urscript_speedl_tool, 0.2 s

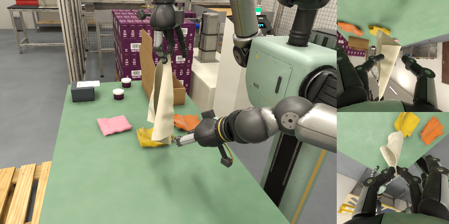R -1 207 708, 5 100 -3, 52 0 85, 0, tips 0 -3 144, 23 78 145, 0 9 149, -23 78 145. L 65 394 581, -53 57 63, -76 1 -65, 40, tips 0 30 145, 23 -103 129, 0 -28 146, -23 -103 129. Base. Camera 587, 2 48 88, 100 -4 0

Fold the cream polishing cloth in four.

speedl(in_tool([0.003, -0.001, 0.000, 0.01, 0.00, 0.23]), a=5) # right
rq_move(255) # right
set_thumb([0.000, 0.000, 0.000]) # right
set_index([0.000, 0.000, 0.000]) # right
set_middle([0.000, 0.000, 0.000]) # right
set_ring([0.000, 0.000, 0.000]) # right
speedl(in_tool([0.001, -0.018, 0.006, -0.20, 0.00, -0.15]), a=5) # left
rq_move(174) # left
set_thumb([0.000, 0.000, 0.000]) # left
set_index([0.000, 0.000, 0.000]) # left
set_middle([0.000, 0.000, 0.000]) # left
set_ring([0.000, 0.000, 0.000]) # left
set_base([0.000, 0.000, 0.00])
